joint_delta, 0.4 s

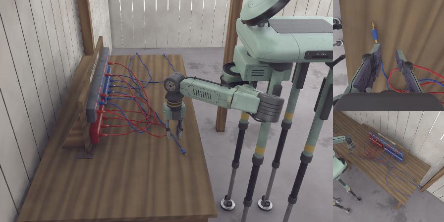R joints -100 108 74 130 -112 -92 -132, 520 188 84, -1 5 -100, 99 17 0, 30. Torso joints 576. Base. Camera 616 1280 938, -5 -83 -56, -100 5 1

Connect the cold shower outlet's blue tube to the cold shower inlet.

R434482536563536533437500 T502 B500500500
